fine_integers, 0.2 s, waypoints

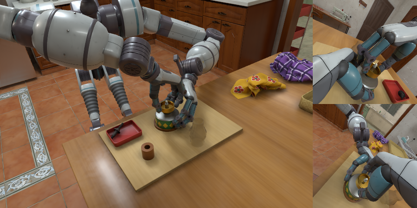R 661 142 919, 0 -1 -100, -20 98 -1, 47, tips 22 24 153, 34 92 155, 9 90 154. L 657 150 867, 17 -87 -47, -98 -19 -1, 84, tips 22 -7 153, 30 -111 155, 6 -111 155. Base. Camera 1278 -120 1388, -77 28 -57, 38 92 -7
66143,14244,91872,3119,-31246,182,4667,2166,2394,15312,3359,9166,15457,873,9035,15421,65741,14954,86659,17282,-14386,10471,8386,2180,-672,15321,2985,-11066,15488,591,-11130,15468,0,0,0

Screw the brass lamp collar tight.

66212,14186,91796,2118,-31354,-12,4680,2166,2294,15312,3359,9266,15457,873,9135,15421,65773,14950,86606,17275,-14380,10470,6905,2155,-2460,15290,2923,-9989,15492,594,-10403,15355,-6,-6,1
